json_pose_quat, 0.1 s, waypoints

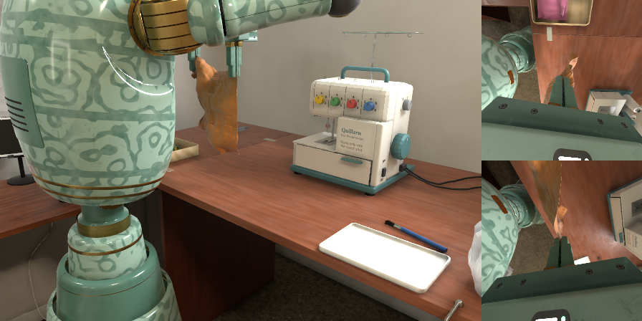R 319 -125 324, 2 0 -100, 99 -16 2, 2. L 354 87 323, 0 0 -100, 99 -15 0, 2. Base. Camera -355 -870 416, 65 69 -31, 73 -68 0
{"right": {"position": [0.319, -0.125, 0.324], "rotation": [0.005, 0.762, 0.647, 0.006], "gripper": 0.002}, "left": {"position": [0.354, 0.087, 0.323], "rotation": [0.002, -0.760, -0.650, 0.001], "gripper": 0.002}, "base": [0.000, 0.000, 0.000]}

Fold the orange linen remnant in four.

{"right": {"rotation": [0.001, 0.762, 0.648, 0.007], "gripper": 0.004}, "left": {"rotation": [0.002, -0.705, -0.709, 0.001], "gripper": 0.004}}
